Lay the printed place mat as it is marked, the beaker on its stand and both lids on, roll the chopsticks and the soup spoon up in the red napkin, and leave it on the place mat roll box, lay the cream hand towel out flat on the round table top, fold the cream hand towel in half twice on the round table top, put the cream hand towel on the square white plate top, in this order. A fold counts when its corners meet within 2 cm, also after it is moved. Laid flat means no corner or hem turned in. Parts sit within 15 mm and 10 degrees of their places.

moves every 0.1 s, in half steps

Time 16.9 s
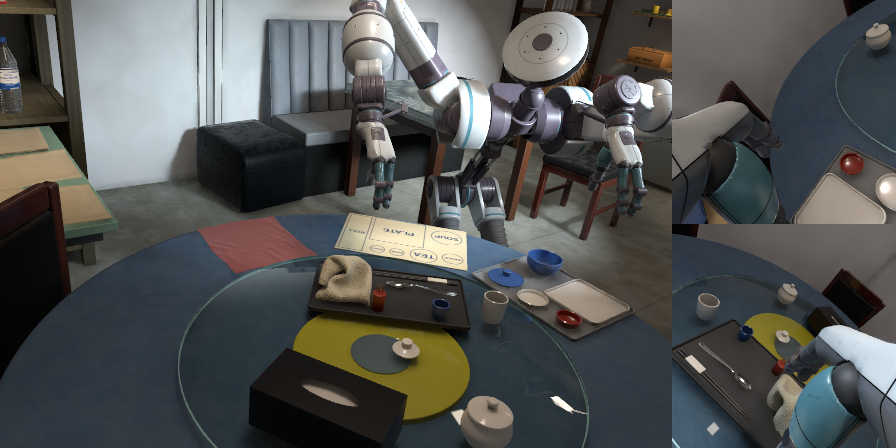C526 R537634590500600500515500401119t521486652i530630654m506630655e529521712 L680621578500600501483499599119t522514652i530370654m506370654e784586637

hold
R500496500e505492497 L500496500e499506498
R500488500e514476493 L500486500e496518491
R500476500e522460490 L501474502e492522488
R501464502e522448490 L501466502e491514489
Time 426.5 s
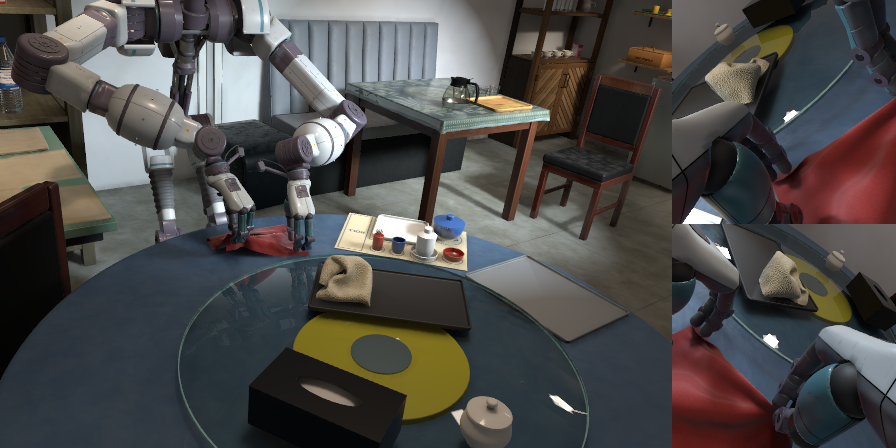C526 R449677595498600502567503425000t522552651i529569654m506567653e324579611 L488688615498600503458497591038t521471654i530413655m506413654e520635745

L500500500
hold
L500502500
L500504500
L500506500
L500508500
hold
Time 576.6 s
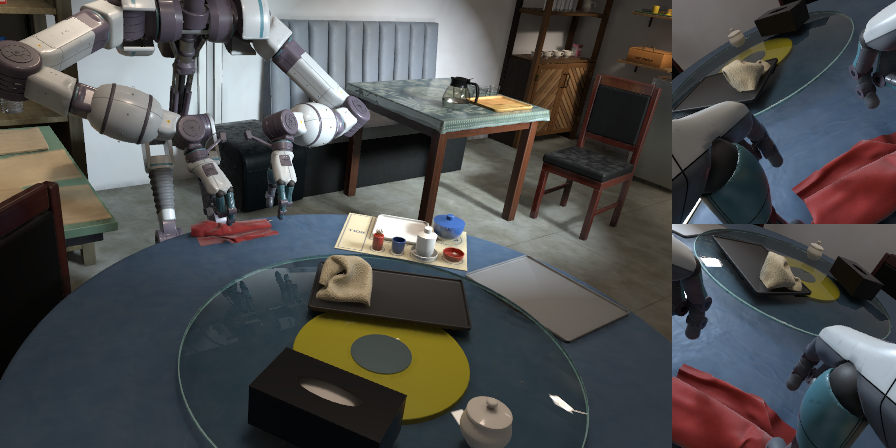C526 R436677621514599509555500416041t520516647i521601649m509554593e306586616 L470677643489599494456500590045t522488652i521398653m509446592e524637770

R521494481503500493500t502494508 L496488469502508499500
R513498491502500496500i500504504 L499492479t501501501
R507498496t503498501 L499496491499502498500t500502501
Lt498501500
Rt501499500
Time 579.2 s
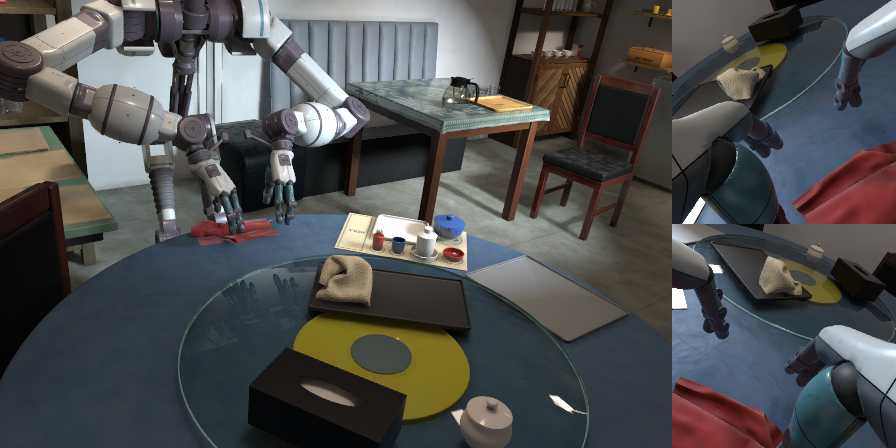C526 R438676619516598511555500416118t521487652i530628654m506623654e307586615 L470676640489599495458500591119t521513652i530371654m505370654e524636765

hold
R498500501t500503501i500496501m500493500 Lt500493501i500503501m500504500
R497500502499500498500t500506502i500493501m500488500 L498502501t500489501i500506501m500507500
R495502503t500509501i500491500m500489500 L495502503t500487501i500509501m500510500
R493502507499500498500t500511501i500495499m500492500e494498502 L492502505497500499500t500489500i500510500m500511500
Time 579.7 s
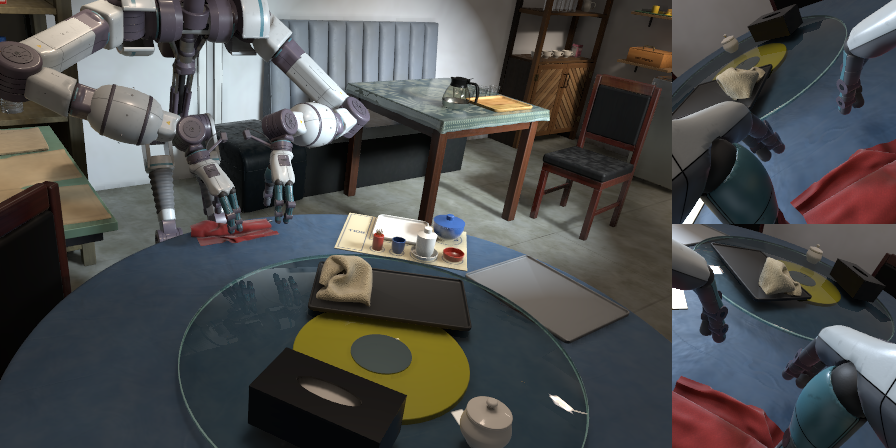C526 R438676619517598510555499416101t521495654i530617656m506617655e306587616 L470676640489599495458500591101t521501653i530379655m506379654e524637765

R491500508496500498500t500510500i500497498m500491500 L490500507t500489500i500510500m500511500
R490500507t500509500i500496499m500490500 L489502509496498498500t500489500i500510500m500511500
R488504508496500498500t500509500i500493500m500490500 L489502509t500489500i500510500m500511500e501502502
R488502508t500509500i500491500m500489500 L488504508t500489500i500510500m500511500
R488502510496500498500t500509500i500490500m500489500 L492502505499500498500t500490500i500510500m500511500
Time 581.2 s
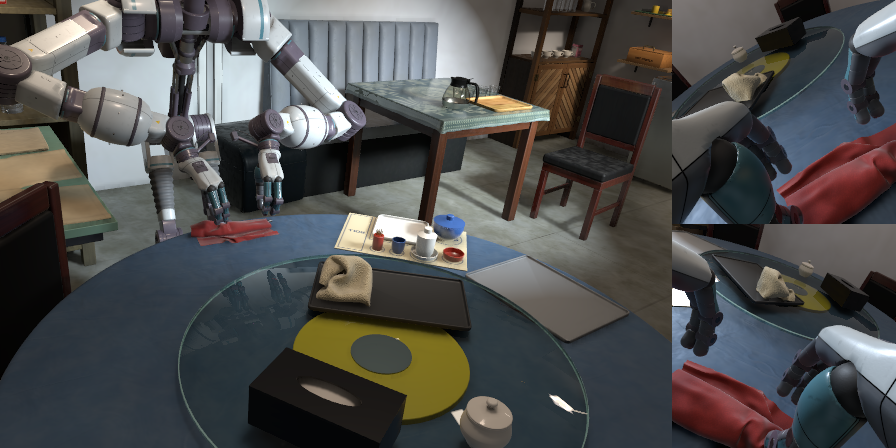C526 R430677625522597501554489417042t521526653i530589654m506589654e297590619 L462678646494599487456509589040t522473653i530413654m506410654e521641770

R489500509t500499500m500501500 L488502508498498497500t500496499i500503499m500501500
R489502509496500498500 L491502508t499500500i500499500
R488502508496500498500 L489504509497498499500t500501500m500501500
R489502509496500498500 L491504508497500499500t500502501
R489502509496500498500 L489504509496500498500
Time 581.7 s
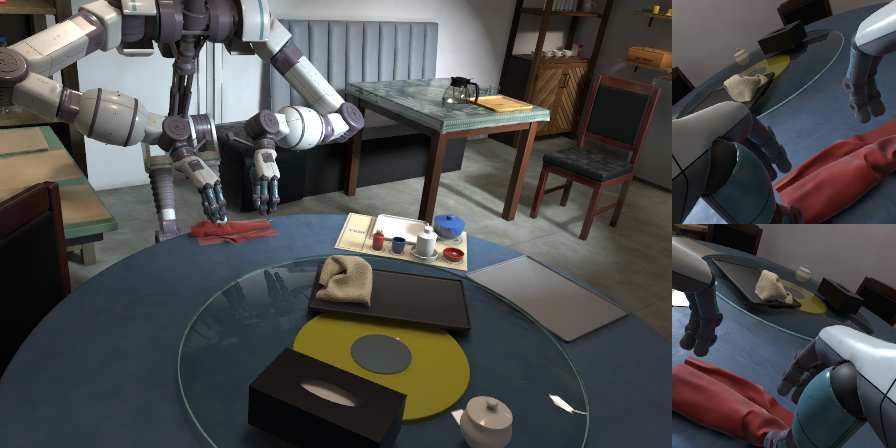C526 R427678628524597498554485417044t521526653i530590655m506590654e294592621 L459678648496599484455512589041t521473653i530412655m506411654e520643771

R491502508 L490504507
R490504507497500499500 L490506507498498497500
R492508505497500499500 L492508505
R493514504 L496514505
R497518502 L498518504
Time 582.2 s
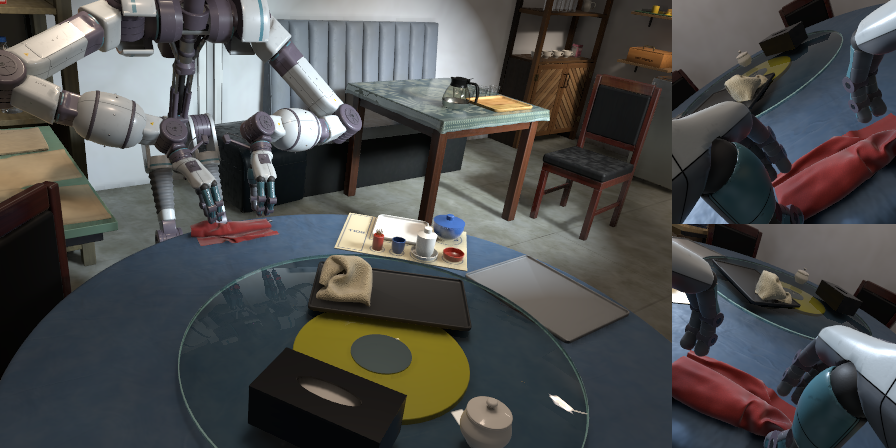C526 R425680629525597496554483418044t521526653i530590655m506590654e292594622 L457681649498599483455514588041t521473653i530412655m506412654e518645772

R500520500e506508501 L500520500e499500506
R500524500e507508500 L500522500e499500506
R500522500e507510500 L502522499e499502506
R499520503e506512501 L498522501e497504507
R501514502499500498500e503508501 L500514500
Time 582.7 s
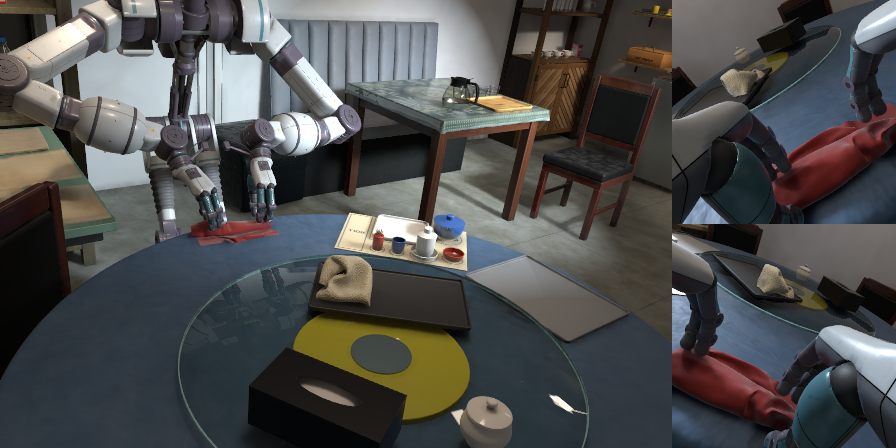C526 R425685629525597496554483418044t521526653i530590655m506590654e293596623 L457686649498599483455514588041t521473653i530412655m506412654e517646774

L500506500
R500504500
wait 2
R500502500 L500502500
R500504500 L500506500
R500508500 L500508500
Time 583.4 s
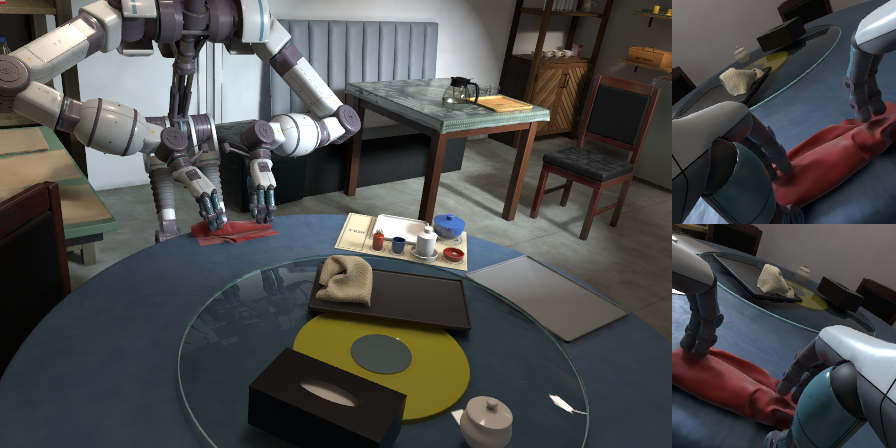C526 R425686629526597495554482418044t521526653i530590655m506590654e293597623 L457687649498599483455514588041t521473653i530412655m506412654e517646774

R500510500 L500508500
R500510500 L500508500
R500508500 L500510500
R500508500 L500508500
L500506500
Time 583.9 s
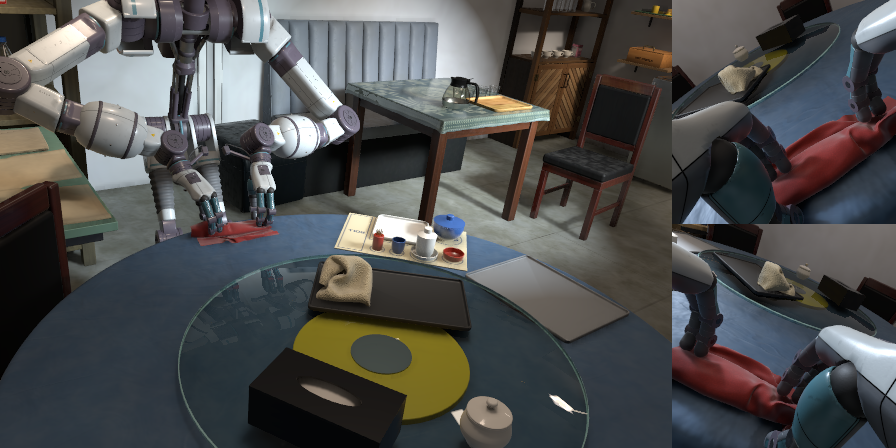C526 R425688629526597495554482418044t521526653i530590655m506590654e293598623 L458689649498599483455514588041t521473653i530412655m506412654e516647774

R500504500
hold
hold
hold
hold
Rt500501500i500498499 Lt500498500i500501500m500502500
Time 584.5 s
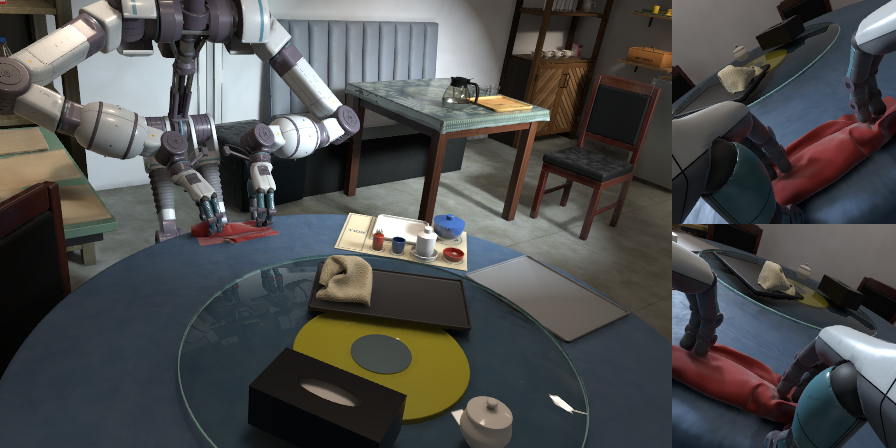C526 R425689629526597495554482418044t521526653i530590655m506590654e293599623 L458690649498599483455514588040t521473653i530412655m506412654e516647775

Rt500505499i500496499m500499500
Rt500501500i500498500 Lt500497500i500503500m500503500
Rt500501500i500501500m500500501 Lt500496499m500501499
Rt500506500i500497500m500498500 Lt500499500m500501500
Rt500500501i500499500m500499500
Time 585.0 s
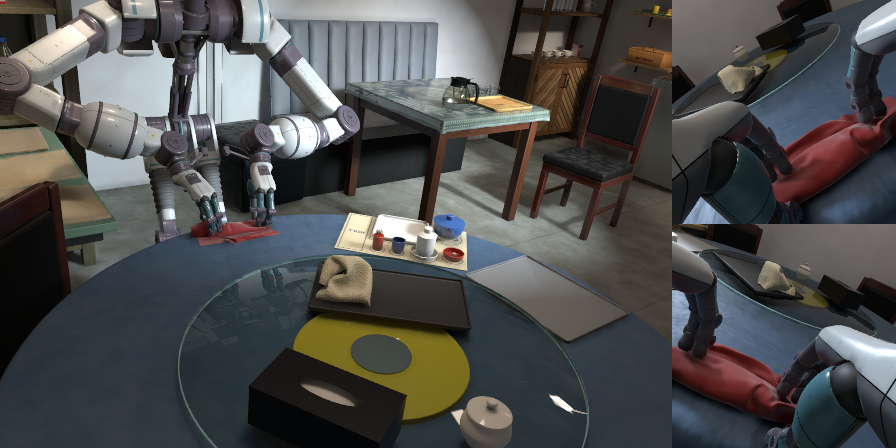C526 R425689629526597495554482418036t522531653i529587654m506589655e293599623 L458690649498599483455514588034t521469653i530415655m506414654e516647775

Rt500501500i500499500m500498500
Rt500498500
Rt500501500i500499500m500497500 L500502500t500498500i500501500
Rt500504500m500499500 Lt500495499i500504499m500501500
Rt500501500m500499500 Lt500497500i500503500m500503500
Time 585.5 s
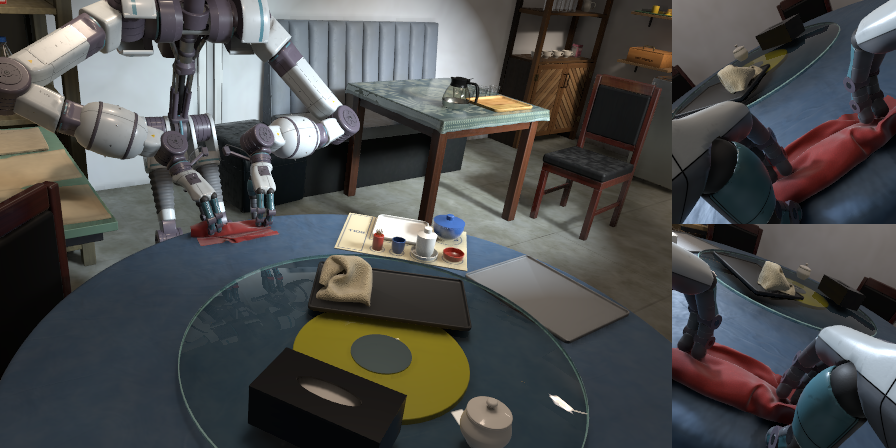C526 R425689629526597495554482418034t521532653i529586654m506586655e293599623 L458690649498599483455514588030t521467653i530417654m506415654e516647775

Rt500501500m500499500 Lt500495499i500503499m500502499
Rt500506499i500496499m500497499 Lt501491498i500505499m500503499
Rt500501500i500499500m500499500 Lt501489497i500507498m500503499
R498502501t500499500 Lt501489497i500508498m500503499
Rt500502500i500499500m500499500 Lt500494499i500504499m500502500
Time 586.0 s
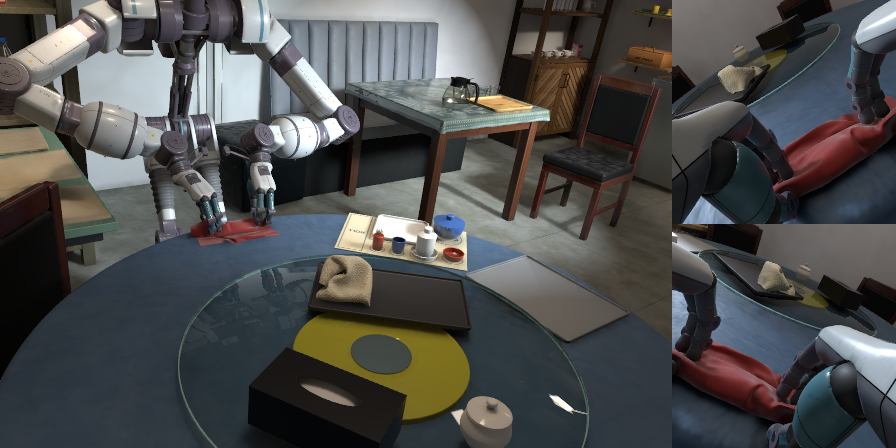C526 R425689629526597495554482418031t521534653i529585654m506585654e293599623 L458690649498599483455514588016t522458651i530424653m506418653e516647775

Rt500506498i500496499m500498499 Lm500502500
Rt501508498i500495499m500497499 Lt499503501i500497501m500501500
Rt501506498i500495499 Li500498501
Rt500495502i500502501m500500501 Lm500502500
Rt499494502i500503501m500501501
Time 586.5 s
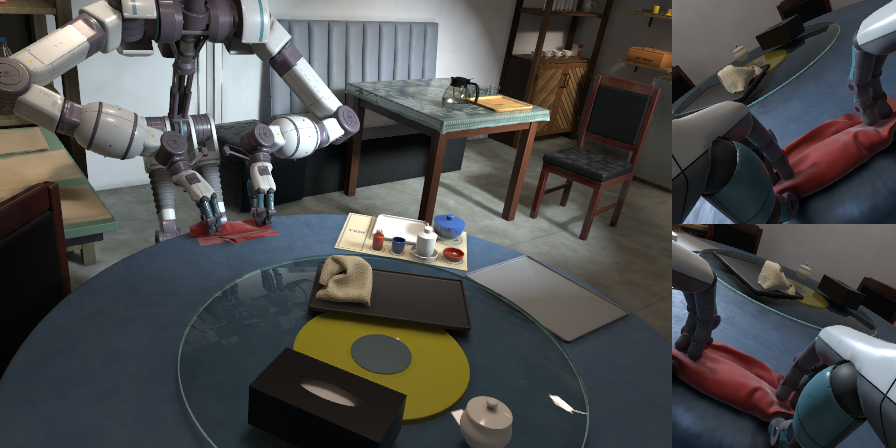C526 R425689629526597495554482418024t522538652i529583654m506583654e293599623 L458690649498599483455514588017t522459652i530423653m506420654e516647775

Rt500499501i500499500m500499500 Lt500501501
Rt500508498i500494499m500497499 Lt500498500i500502500m500501500
Rt500499500i501500500m500499500
Rt499498501i500498501m500498501 Lt501494498i500504499m500503499
Rt500500501i500499500m500500501 L500502500t501493498i500504499
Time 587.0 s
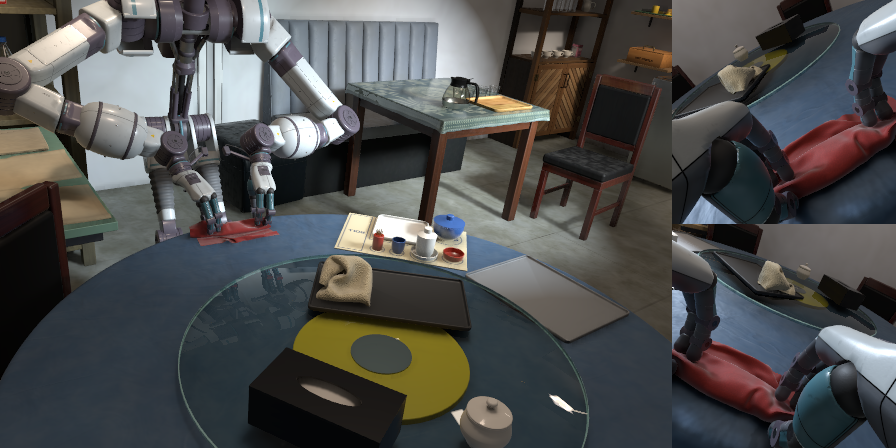C526 R425689629526597495554482418023t521537653i530581655m506581655e293599623 L458690649498599483455514588013t522457651i530425653m506421654e516647775

Rt501509498i500494499m500498499 Lt500496500i500502500m500502500
R500502500t500499500i500498500m500499500 Lt500501501i500499501m500501500
Rt500498500i500501500
Rt500502500i500499500m500499500 Lt499500500i500501500m500502500
Rt500506499i500497499m500498499 Li500501500
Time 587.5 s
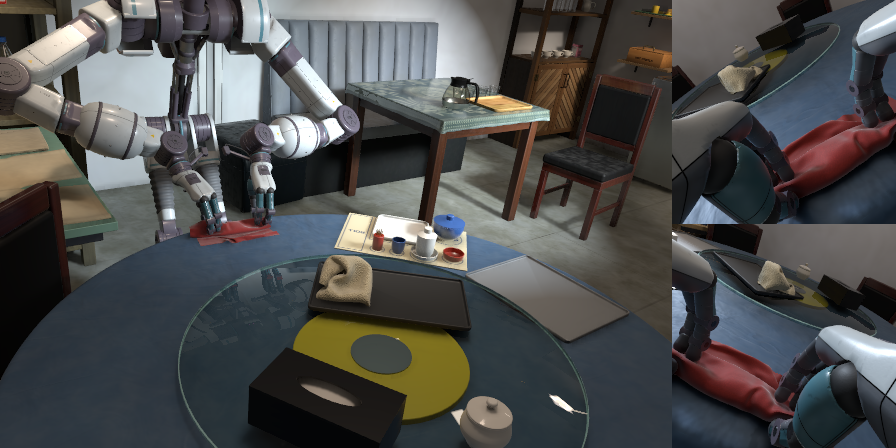C526 R425689629526597495554482418019t522540653i530579654m506579654e293599623 L457689649498599483455514588013t522457652i530426654m506421654e516647775

Rt500507499i500496499
Rt500506499i500495499m500498500
Ri500496499m500499500
Rt500503499m500498500 L500506500
Rt500501500i500499500m500499500 Lt500498500
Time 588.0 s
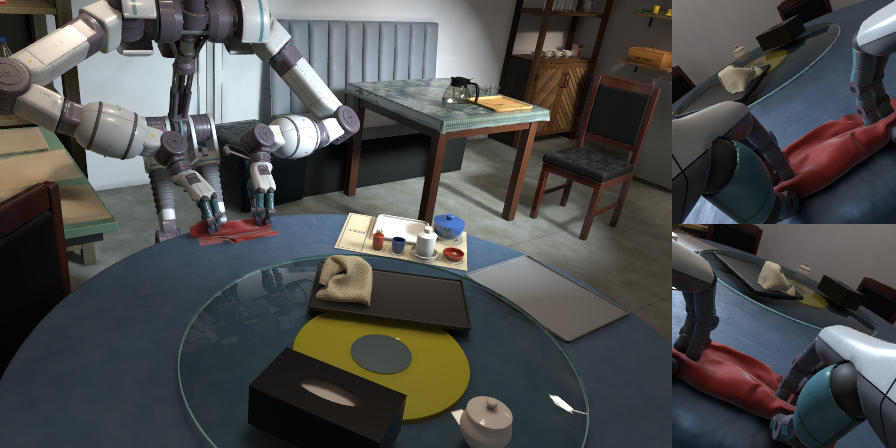C526 R425689629526597495554482418011t522545652i530576653m506576654e293599623 L458689649498598483455514588013t522457652i530425654m506421654e516647775

Ri500499500
R502504499
Ri500498500 Li500502499m500503499
Rt500502500m500499500
Ri500497500
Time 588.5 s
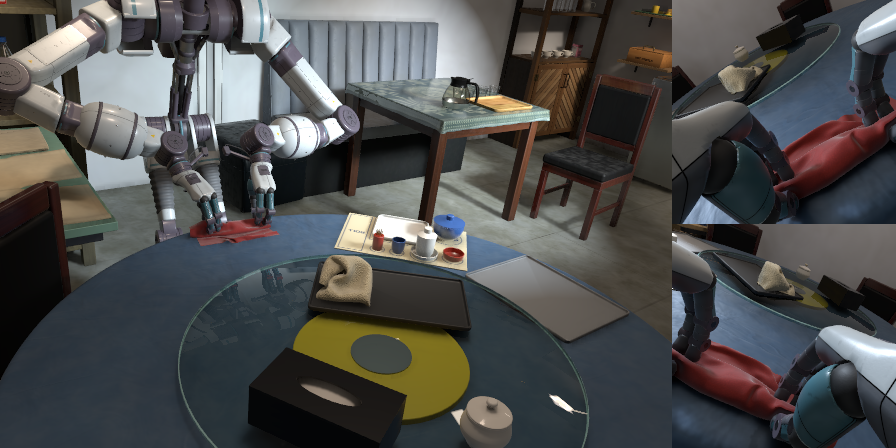C526 R425689629526596495554481418011t522545652i530577654m506576654e293599623 L458689649498598483455514588013t522457652i530425654m505423654e516647775

L500506500i500502500
Rt500502499i500496499m500499500
hold
Rm500499500 L500506500500500500500
R498506501501500502500
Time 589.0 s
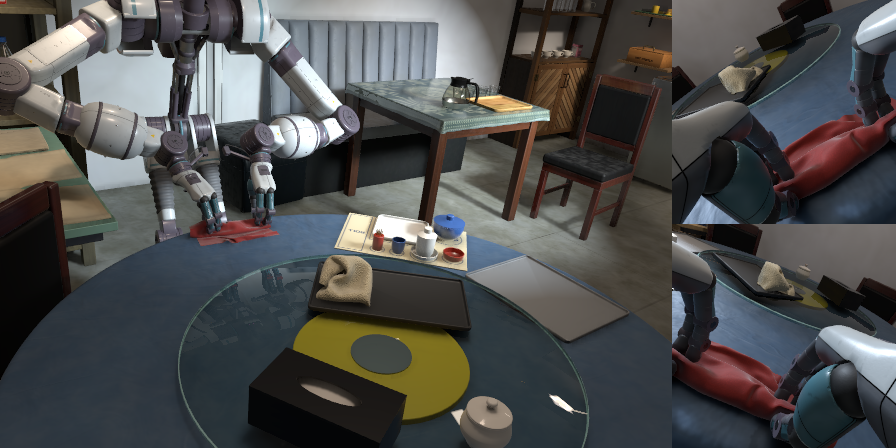C526 R425689629526596495554481418009t522545652i530576654m506575654e293599623 L458689649498598482455515588013t522457652i530425654m505423654e516647775

Lt500497499
hold
hold
hold
hold
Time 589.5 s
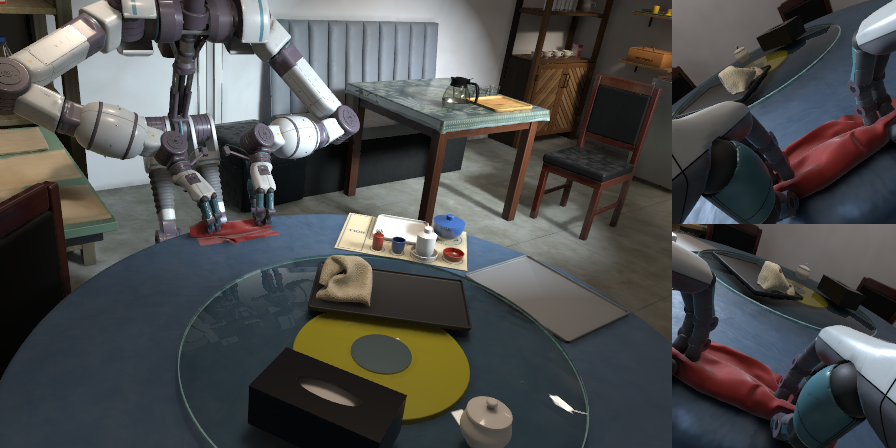C526 R425689629526597495554482418009t522546652i530577654m506574654e293599623 L458689649498598482455515588012t522457652i530425654m505423654e516647775

hold
hold
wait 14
R501504502
hold
L500504500
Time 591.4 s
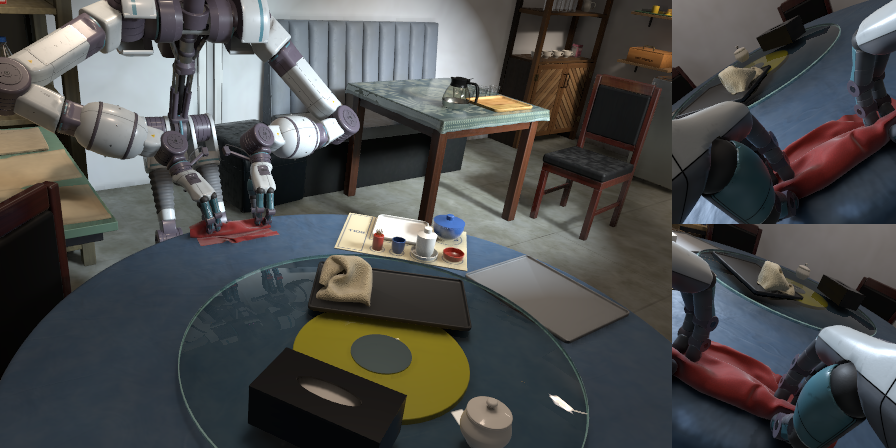C526 R425689629526597495554482418009t522546652i530577654m506574654e293599623 L458689649498598482455515588012t522457652i530425654m505423654e516647775

R500500500 L500502500
R500498500 L500500500
R500496500 L500498500
R500494500 L500496500
R500492500t500503500 L500494500
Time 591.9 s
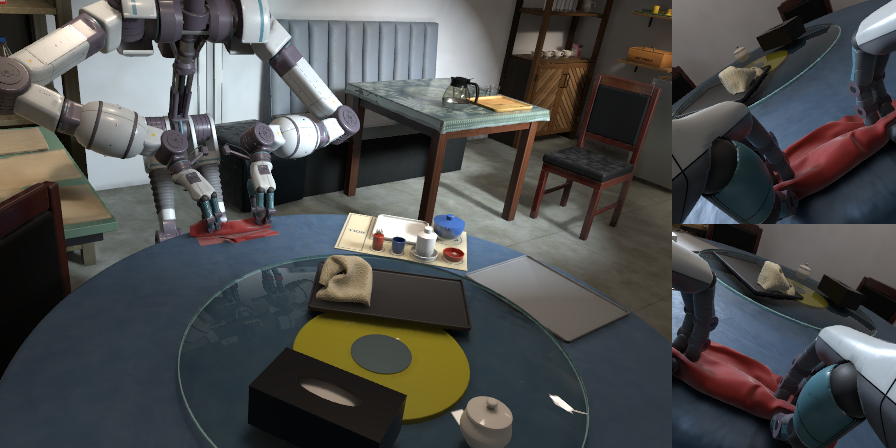C526 R425688629525597495554482418009t522545652i530575654m506574654e293598623 L458689649498598483455515588010t522456652i530426654m506424654e516647775

R500492500i500497500m500499500 L500492500t500498499i500502499m500501500
R501494502t500504499i500497499 L499492498t500497499i500502499
R500494500t500505498i500496499m500498499 L499494498t500496499i500502499m500502500
R500492500t500506498i500495499m500498499 L499492498i500502500
R501490497501500502500t501506498 L502490499501500502500t500496500i500502500
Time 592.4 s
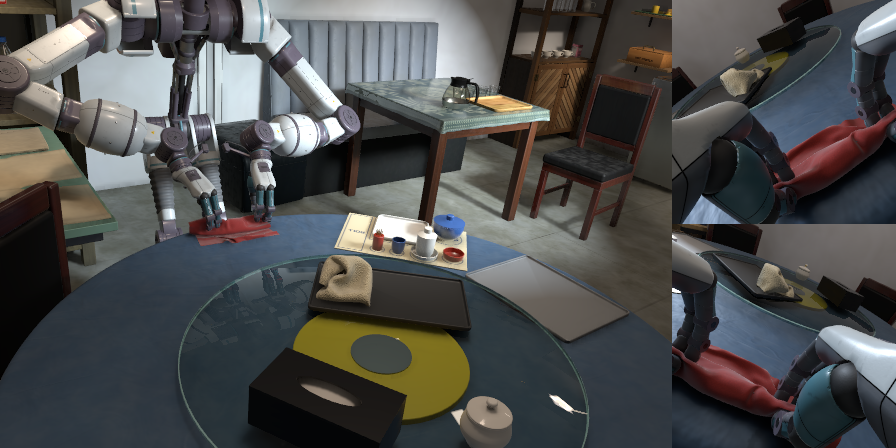C526 R425686629525597495554482418004t522548651i530574654m506573653e293598623 L457687649498598483455515588004t522452651i530429653m506426653e516647774

R503488498504500502500t501507498i499494498 L503488498t500496499i500503499m500501499
R504486495504500502500m500499500e506482491 L505486497504500502500t500495499i500504499m500502499e508488490
R504484495504500502500t501508498i500493498m500498500 L502484496t500494498i500504499m500503499e508488487
R504484495504500502500t501509498 L503484493504500502500i500504499
R502486496505500504500t501510497i500491497m500498499 L501486494t501493498i500505498m500502500
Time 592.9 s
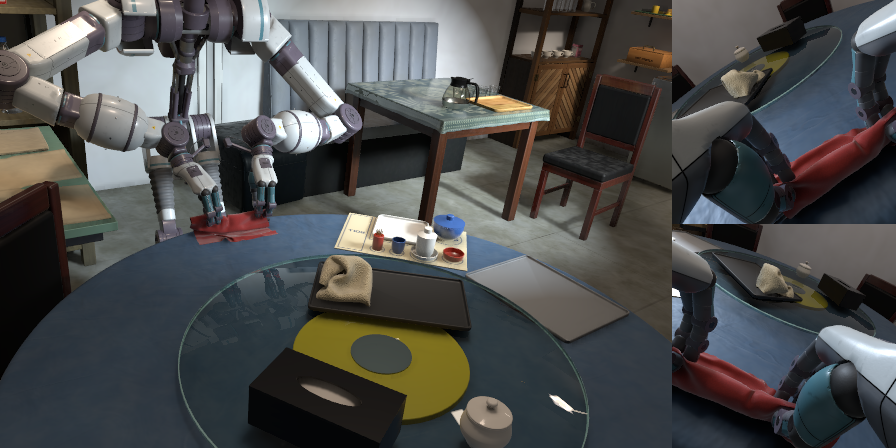C526 R426682628523597498554486417002t522550652i530574654m506571653e294594622 L458683648496599485455512588000t522449651i530431653m506429652e518645772

R504484495505500504500t501511496i499490497m500497499 L504484495502500503500t501493498i500506498m500502500
R504484495t501512496i499489497 L502484496t501492497i500507498
R504486495504498502500 L504484495504500502500t501491497i499508498m500502500
R503486493504500502500m500497499 L504484495
R503486493505500504500t502512496i500488496 L504484495503500501500i499509497
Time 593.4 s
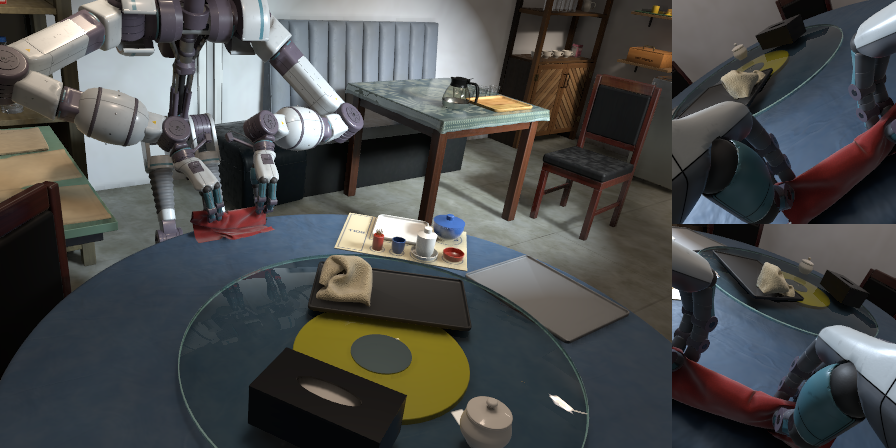C526 R427678627521598502554490417000t522551651i530574655m506570653e294591620 L459679647494599487454509589000t521448651i529430654m506431652e519643769

R501490497 L501490497t502490497m501502500
R502492499 L501492497501500502500
hold
Lt502489496i500510496m500502499
Ri499488496
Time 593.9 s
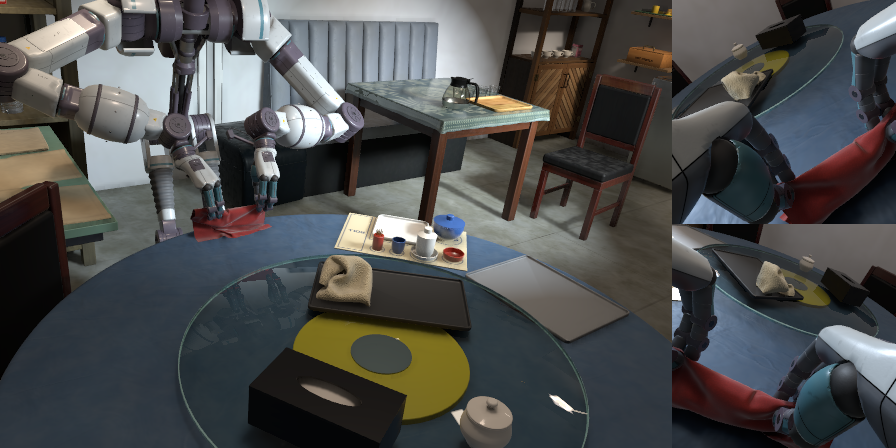C526 R427677627520598503554492416000t522551651i530574655m506569653e295589620 L459677647494599488454508589000t521448651i529430654m506432653e519643768

Rt502512496
hold
Rm500497499 L499500503
R500502500 L498502504
R498504501 L496502505
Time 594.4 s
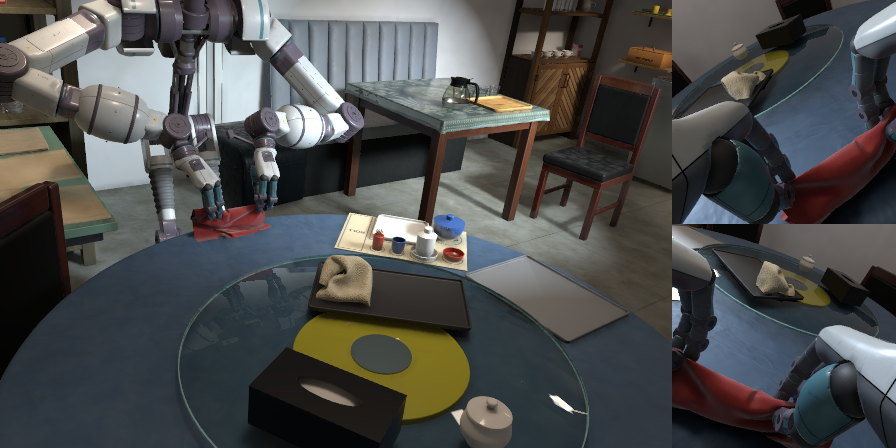C526 R427677627520598503554492416000t521551652i530573655m505568653e295589620 L459677647494599488454508589000t521448651i530430654m506432653e519643769

R498508501 L495504508
R498510504i500488496 L495506510
R498510504 L493508512
R498510504t502512496 L492506513
R498510504 L492506513
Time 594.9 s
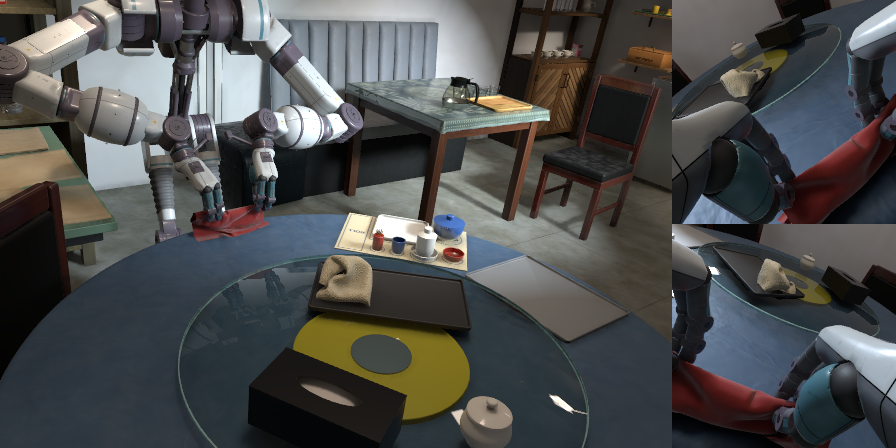C526 R426679627520598503554492416000t521552651i530573655m506568653e295591620 L457679649494599488454508589000t521448651i530430654m506432653e519644770

R498512504i499488496 L492506513
R498512504e503502498 L493506512e503498505
R498512504t502511496 L493508512
R499510503499500498500 L493508512
R498512504497500499500 L493510512
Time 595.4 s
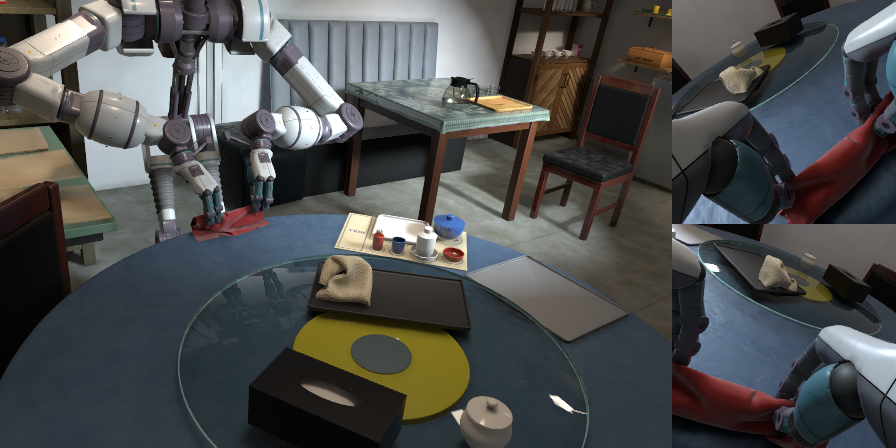C526 R426682628520598503554491417000t521553651i529572654m505567653e295592621 L456680652494599488454508589000t521448651i530430654m506432653e519644772

R497510502496500498500 L493510512
R498510501496500498500 L494512509
R498512501496500498500 L494512509
R499514503496500498500 L494512509
R499512503 L494512509
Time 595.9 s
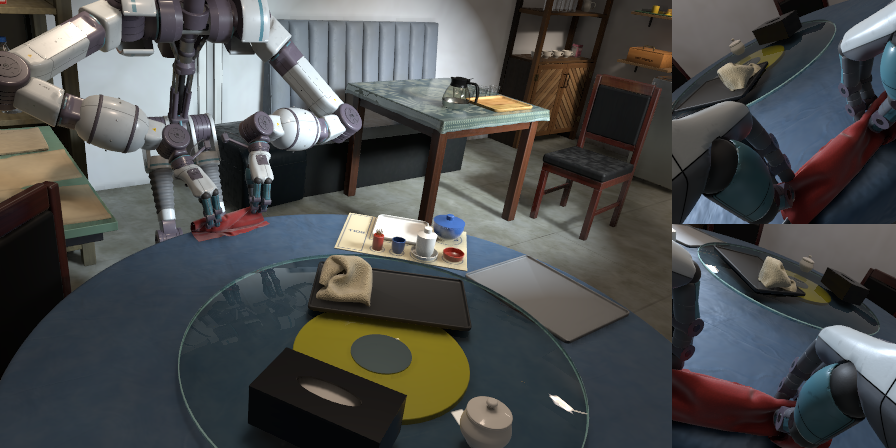C526 R425685629522598500554488417000t521553651i529572654m505568653e294595622 L454683655494599488454508589000t521448651i530430654m506432653e518645774

R499510503496500498500 L494510509
R499510503 L494510509
R498510504 L495510508
R500506500499500498500 L497506507
R500504500 L498504504
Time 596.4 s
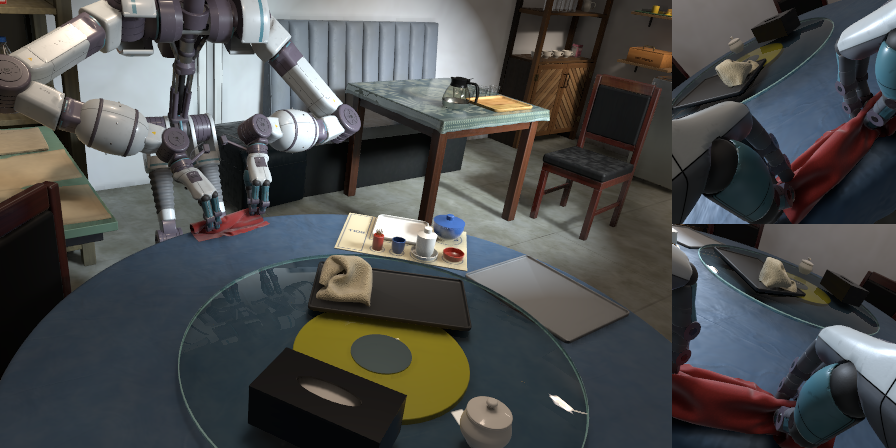C526 R425687629523597498554486417000t521553651i529571654m505568653e294597622 L453685657494599488454508589000t521448651i530430654m506432653e517646776

hold
hold
hold
hold
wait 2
Rt502510497i500490497 L500498500t502491497i500509497m500501500
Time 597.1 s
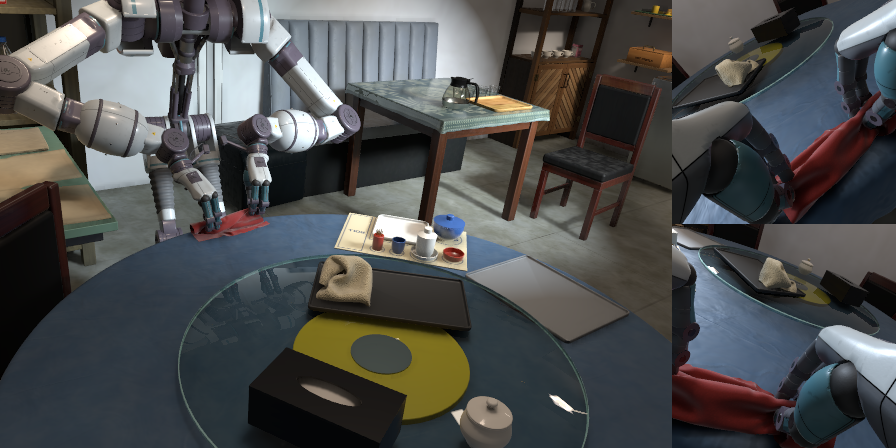C526 R425687629524597498554485417000t521553651i529571654m505569653e294597623 L452686657494599488454508589000t521448651i530430654m506432653e517646776

Rt501502499i500494498m501500500 L499498503t501498500i500504499m500498501
R500498500t501492501i500502500m500505501 L498498504t500507501i500498500m500494501
Rt501492501i500501500m500503501 L498498504t500509502i500497500m500495501
R500496500t501489502i500505501m500506501 L498496504t500513502i500493501m500494501
Rt500494501i500503500m500502500 Lt500506501i500496501m500498501
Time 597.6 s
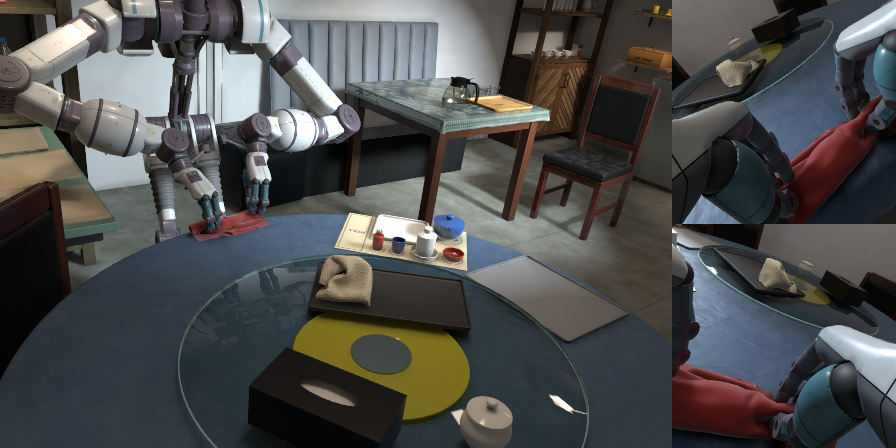C526 R425687629524597498554485417008t522544653i530573654m506573654e294597623 L452685658494599488454508589010t521457653i530427654m506427654e517646777

Rt500494500i500505500m500505500 L498500504t500505500i500496500m500496500
Rt500499500i500501500m500501500 L498500504t500501500i500499500m500498500
Rt500497500i500504500m500504500 L498500504t500503500i500496500m500496500
R500498500i500502500 L499500503i500498500m500498500
Rt500495500i500505500m500506500 L498500504t500504500i500496500m500496500
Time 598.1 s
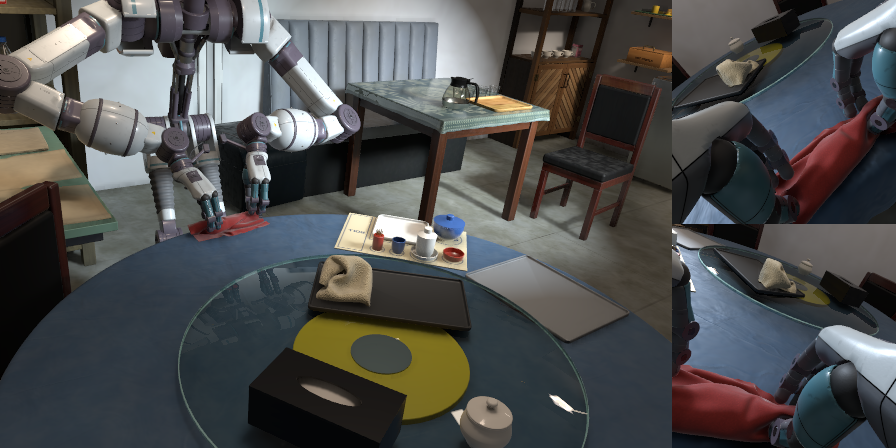C526 R425687629524597498554485417020t521538653i530578654m506578654e294597623 L452685659494599488454508589020t521462653i530422654m506422654e517647777

Rt500498500i500502500m500502500 L498500504
Rt500496500i500504500m500504500
Rt500494500i500506500m500506500
Rt500494500i500506500
hold
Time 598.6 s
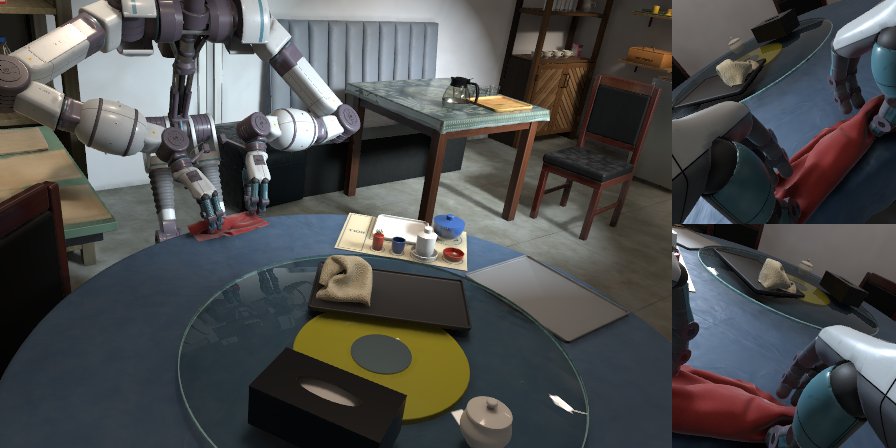C526 R425687629524597498554485417035t521530653i530586654m506586654e294597622 L451685659494599488454508589025t521465653i530419654m506419654e517647778

hold
hold
hold
hold
hold
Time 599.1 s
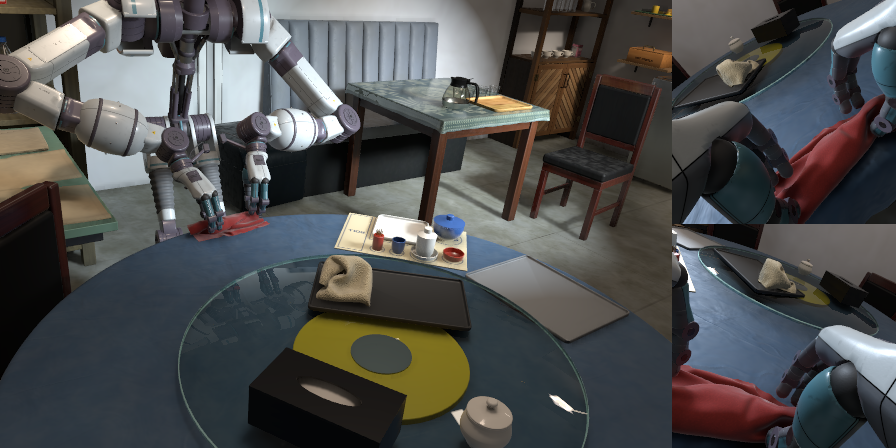C526 R425687629524597498554485417036t521530653i530587654m506587654e294597623 L451685659494599488454508589025t521465653i530419654m506419654e517647778

hold
R500498500 L500496500
R500494500 L500492500
R500488500e502488496 L500486500e507492493
R500482500 L500482500
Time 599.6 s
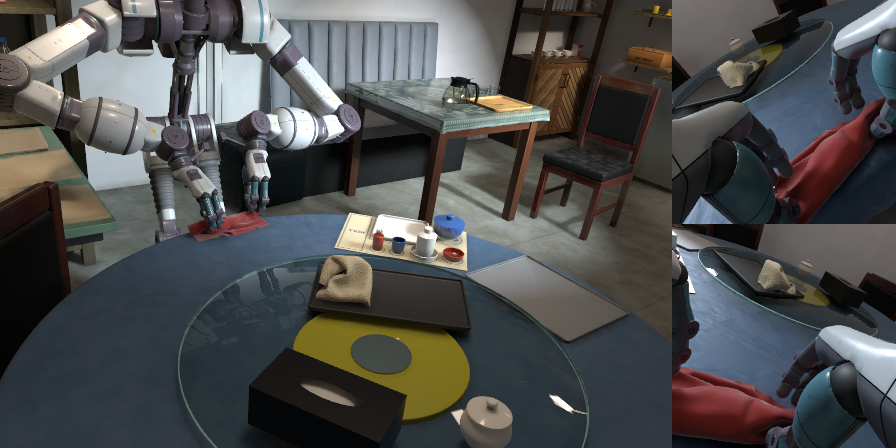C526 R425685629524597498554485417036t521530653i530587654m506587654e294596622 L451683659494599488454508589025t521465653i530419654m506419654e517646777

R500478500 L500478500
R500480500 L500476500
R500478500 L500474500
R500478500 L502476496503500501500t500498500i500501500m500502500
R500478500 L504482488505500504500t500495500i500505500m500505500
